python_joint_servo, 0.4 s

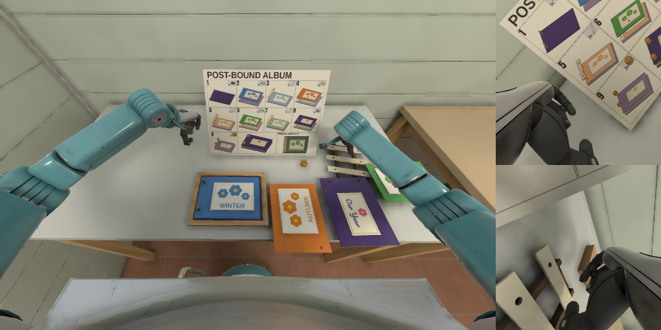R joints 47 37 -43 85 5 -84 29, 579 -398 877, -10 -53 -84, 98 -19 0, 22, tips 16 21 106, 17 72 108, 6 44 74. L joints 59 40 -55 99 40 -70 36, 578 195 932, 4 1 -100, -97 22 -4, 29, tips 16 -16 107, 16 -77 108, 6 -44 74. Torso joints 317. Base. Head 0 54. Camera 137 0 1363, 58 0 -81, 0 -100 0
right.servo_j([0.818, 0.645, -0.745, 1.492, 0.089, -1.471, 0.513])
right.gripper.move(0.022)
right.move_thumb(0.016, 0.021, 0.106)
right.move_index(0.017, 0.072, 0.108)
right.move_middle(0.006, 0.044, 0.074)
left.servo_j([1.032, 0.701, -0.959, 1.731, 0.702, -1.222, 0.632])
left.gripper.move(0.029)
left.move_thumb(0.016, -0.016, 0.107)
left.move_index(0.016, -0.077, 0.108)
left.move_middle(0.006, -0.044, 0.074)
torso.move(0.317)
base.move(0.000, 0.000, 0.000)
head.move(0.001, 0.948)

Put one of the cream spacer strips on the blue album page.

right.servo_j([0.785, 0.626, -0.753, 1.436, 0.063, -1.405, 0.542])
right.gripper.move(0.023)
left.move_index(0.016, -0.078, 0.108)
